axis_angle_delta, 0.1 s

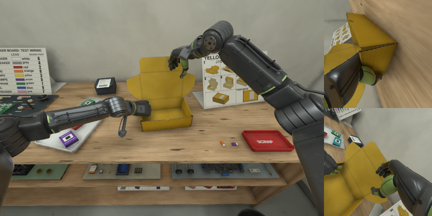R 639 -65 253, 33 6 -94, 73 61 30, 46, tips 15 16 124, 21 78 126, 4 78 126, -12 78 122, -27 80 109. L 622 107 29, 73 22 -65, -16 98 15, 6, tips 14 -36 124, 21 -58 124, 4 -56 126, -13 -55 122, -28 -56 109. Base. Head 0 39. Camera 109 0 476, 78 0 -63, 0 -100 0

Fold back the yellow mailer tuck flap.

right position: 2.1 0.7 3.6; rotation: 0.38 -0.23 -0.90 9.2; gripper: 4.6; thumb: 0.0 0.1 0.0; index: 0.0 0.0 0.0; middle: 0.0 0.0 0.0; ring: 0.0 0.0 0.0; little: 0.0 0.0 0.0
left position: 0.0 0.0 -0.1; rotation: 0.04 -0.97 -0.24 0.9; gripper: 0.0; thumb: 0.0 -0.8 -0.2; index: 0.0 0.0 0.0; middle: 0.0 0.4 -0.2; ring: 0.0 0.0 0.0; little: 0.0 0.0 0.0
base: 0.0 0.0 0.0
head: 0.1 0.2
